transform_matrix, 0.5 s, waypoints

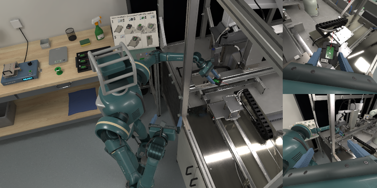R 327 -141 432, 3 96 -28, 99 1 15, 110. L 542 434 120, 73 -28 -63, -36 -93 0, 54. Base. Camera 450 -717 1368, -24 58 -78, 96 27 -9
right matrix: -0.149 0.988 0.031 0.327 0.285 0.012 0.958 -0.141 0.947 0.151 -0.284 0.432; gripper: 0.110
left matrix: 0.587 -0.356 0.727 0.542 -0.222 -0.934 -0.279 0.434 0.778 0.002 -0.628 0.120; gripper: 0.054
base: 0.000 0.000 0.000

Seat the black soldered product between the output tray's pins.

right matrix: -0.149 0.988 0.031 0.327 0.285 0.013 0.959 -0.141 0.947 0.151 -0.283 0.432
left matrix: 0.395 -0.811 0.432 0.630 -0.549 -0.585 -0.597 0.365 0.737 -0.001 -0.676 0.110; gripper: 0.045
